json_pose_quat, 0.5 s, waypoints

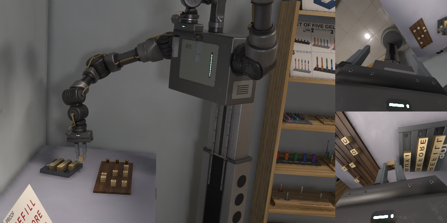R 420 -417 836, -7 8 -99, 67 -73 -11, 21. L 299 105 1378, 0 0 -100, 0 -100 0, 110. Camera 1383 1297 1562, -63 -74 -24, -77 63 8
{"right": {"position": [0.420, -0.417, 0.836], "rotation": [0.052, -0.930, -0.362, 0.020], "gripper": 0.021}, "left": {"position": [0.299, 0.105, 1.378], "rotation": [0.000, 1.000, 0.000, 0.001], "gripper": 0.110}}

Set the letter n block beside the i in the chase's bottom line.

{"right": {"position": [0.485, -0.428, 0.819], "rotation": [0.075, -0.946, -0.314, 0.023], "gripper": 0.000}, "left": {"rotation": [0.000, 1.000, 0.001, 0.000]}}
